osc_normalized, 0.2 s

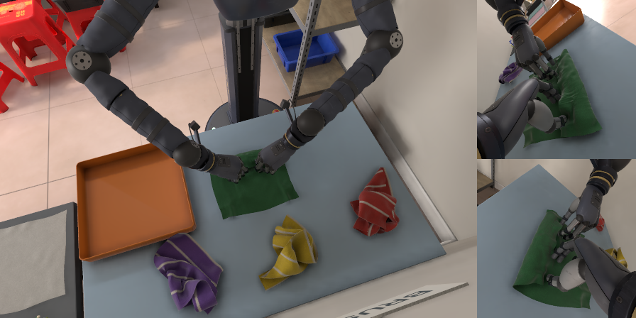R 464 -210 22, 0 0 -100, 17 98 0, 35, tips 15 22 125, 24 72 126, 6 72 125, -10 40 66, -22 39 60. L 468 -79 22, 0 0 -100, -16 99 0, 35, tips 15 -22 124, 24 -72 126, 6 -72 126, -10 -40 66, -21 -39 60. Base. Camera 829 -262 847, -44 10 -89, 28 96 -3

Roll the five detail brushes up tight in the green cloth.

[0.029, 0.004, 0.037, 0.000, 0.000, 0.000, 0.27, 0.000, 0.000, 0.000, 0.000, 0.000, 0.000, 0.000, 0.000, 0.000, 0.000, 0.000, 0.000, 0.000, 0.000, 0.000, 0.028, 0.001, 0.037, -0.001, -0.013, 0.000, 0.26, 0.000, 0.000, 0.000, 0.000, 0.000, 0.000, 0.000, 0.000, 0.000, 0.000, 0.000, 0.000, 0.000, 0.000, 0.000, 0.000, 0.000, 0.000]
